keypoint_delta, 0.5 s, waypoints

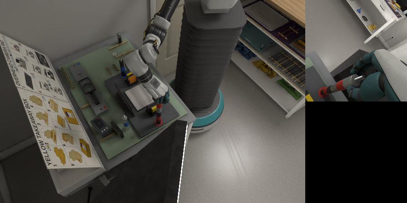R 22 875 558, 0 100 0, 84 0 -54, 23, tips 15 27 124, 24 66 125, 7 66 125, -10 40 66, -21 39 59. Base. Camera 1948, -1 85 53, 100 1 0

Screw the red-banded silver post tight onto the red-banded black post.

R499500500525501497477501504t501512496i499495498m499495498r500500497l500500498 B500500500
